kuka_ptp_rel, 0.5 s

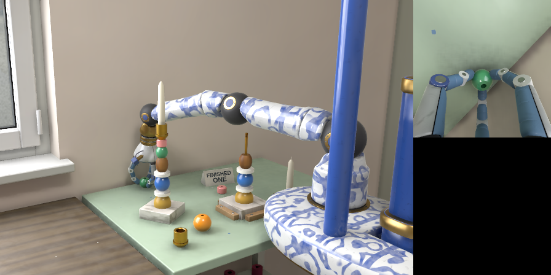R joints -11 80 31 30 -37 64 24, 729 215 24, 20 1 -98, 98 8 20, 32, tips 0 -24 146, 20 12 146, -21 12 146. Torso joints 539. Base. Camera -719 966 613, 79 -55 -26, -57 -82 1

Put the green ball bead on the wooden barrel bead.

PTP_REL {A1 4.85, A2 -13.37, A3 -0.22, A4 19.21, A5 0.90, A6 -3.67, A7 4.58}
GRIP(17.1)
